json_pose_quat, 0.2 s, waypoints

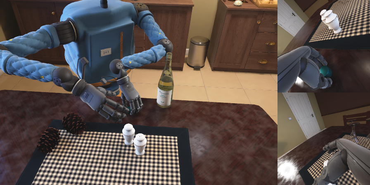R 598 -282 219, 22 79 -58, 96 -27 0, 96, tips 17 -13 122, 29 106 123, 6 107 125, -18 107 121. L 475 -133 21, 0 1 -100, -100 -5 0, 38, tips 17 -18 124, 26 -73 125, 6 -72 125, -15 -73 121. Camera 1120 -628 739, -61 52 -60, 65 76 1
{"right": {"position": [0.598, -0.282, 0.219], "rotation": [0.279, -0.708, -0.537, -0.365], "gripper": 0.096, "thumb": [0.017, -0.013, 0.122], "index": [0.029, 0.106, 0.123], "middle": [0.006, 0.107, 0.125], "ring": [-0.018, 0.107, 0.121]}, "left": {"position": [0.475, -0.133, 0.021], "rotation": [0.004, -0.724, 0.690, 0.002], "gripper": 0.038, "thumb": [0.017, -0.018, 0.124], "index": [0.026, -0.073, 0.125], "middle": [0.006, -0.072, 0.125], "ring": [-0.015, -0.073, 0.121]}}

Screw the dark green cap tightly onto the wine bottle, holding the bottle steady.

{"right": {"index": [0.029, 0.106, 0.124]}, "left": {"position": [0.474, -0.134, 0.021], "gripper": 0.024, "thumb": [0.017, -0.024, 0.124], "index": [0.025, -0.065, 0.125], "middle": [0.006, -0.064, 0.125], "ring": [-0.015, -0.065, 0.121]}}
